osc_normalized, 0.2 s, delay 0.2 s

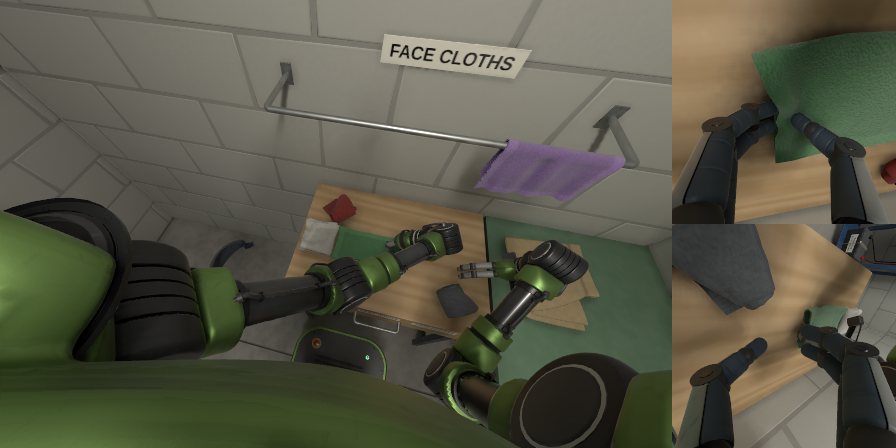R 422 -320 927, 2 64 -77, -29 74 61, 36, tips 0 -27 145, 12 26 146, -12 26 146. L 487 -120 819, 5 13 -99, 15 98 14, 16, tips 0 17 145, 12 -16 146, -12 -17 147. Base. Head 14 60. Camera 98 14 1637, 48 12 -87, 24 -97 0

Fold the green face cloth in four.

[0.000, 0.000, 0.000, 0.000, 0.000, 0.000, 0.42, 0.000, 0.000, 0.000, 0.000, 0.000, 0.000, 0.000, 0.000, 0.000, 0.007, 0.014, 0.001, 0.048, -0.008, 0.000, 1.00, 0.000, -0.013, 0.001, 0.000, 0.016, 0.001, 0.000, 0.021, 0.002, 0.000, 0.000, 0.000, 0.000, 0.000]
